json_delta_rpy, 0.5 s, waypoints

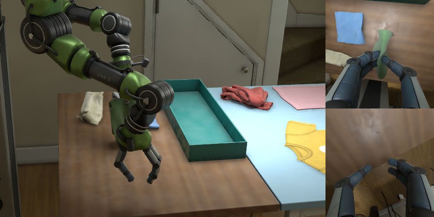R 305 -398 97, 17 0 -99, 93 -34 16, 37, tips 0 -27 145, 12 26 146, -12 26 146. L 310 -31 167, 12 10 -99, 2 -99 -10, 0, tips 0 11 145, 12 -6 147, -12 -5 147. Base. Camera 127 -1543 788, 18 90 -39, 98 -18 4

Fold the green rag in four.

{"right": {"position": {"x": 0.0, "y": -0.2, "z": -0.1}, "thumb": {"thumb_x": 0.0, "thumb_y": 0.1, "thumb_z": 0.0}, "index": {"index_x": 0.0, "index_y": -0.4, "index_z": 0.4}, "middle": {"middle_x": 0.0, "middle_y": 0.2, "middle_z": 0.5}}, "left": {"position": {"x": 12.7, "y": 19.6, "z": 0.4}, "rotation": {"roll": 0.4, "pitch": -0.5, "yaw": 0.2}, "thumb": {"thumb_x": 0.0, "thumb_y": -12.8, "thumb_z": -5.5}, "index": {"index_x": 0.0, "index_y": 10.2, "index_z": -4.6}, "middle": {"middle_x": 0.0, "middle_y": 10.7, "middle_z": -4.7}}, "base": {"forward": 0.2, "left": 0.0, "turn_left": 0.0}}
